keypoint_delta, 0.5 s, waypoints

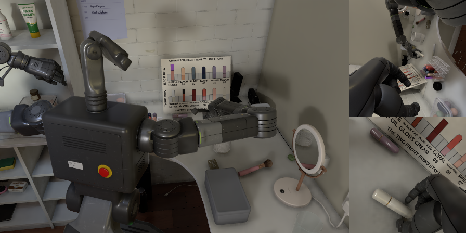R 159 847 1094, 0 100 0, -14 0 99, 19, tips 15 23 125, 15 71 126, 6 43 74, -10 41 66, -22 39 59. L -467 510 956, 25 80 54, -95 10 29, 20, tips 15 -22 125, 16 -71 126, 6 -43 74, -10 -40 66, -21 -39 59. Base. Camera 862, 0 58 82, 100 1 0

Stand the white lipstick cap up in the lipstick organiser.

R502499499498501508500501492t500506500i500494500m500500500r500500500l500500500 L501500501493501500502501498t500500500i500500500m500500500r500500499l500500500
